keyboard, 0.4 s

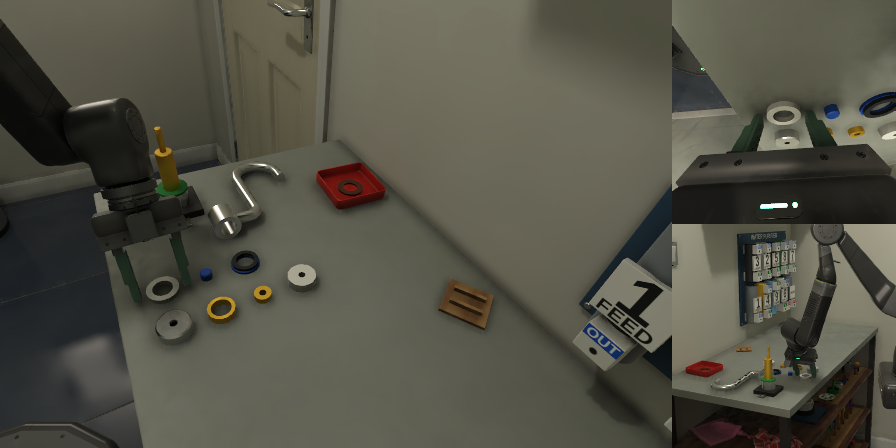R -224 464 375, 25 87 -43, 87 0 50, 58. Base. Camera 481, 5 66 75, 100 -7 0

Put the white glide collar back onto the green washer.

> x16
